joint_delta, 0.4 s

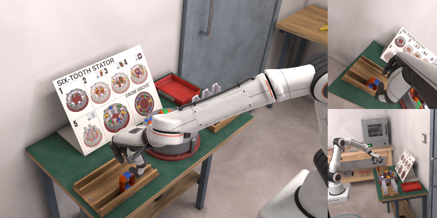R joints -52 18 99 -59 51 66, 535 443 102, 5 1 -100, 100 1 5, 16, tips 24 40 155, 24 93 157, 9 62 105, -14 57 93, -30 56 84. Torso joints 388. Base. Camera -103 924 961, 56 -56 -61, -68 -73 4

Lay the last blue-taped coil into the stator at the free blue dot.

R500520516482472544501t500499500i500499500m500500500l501499499 B500500500
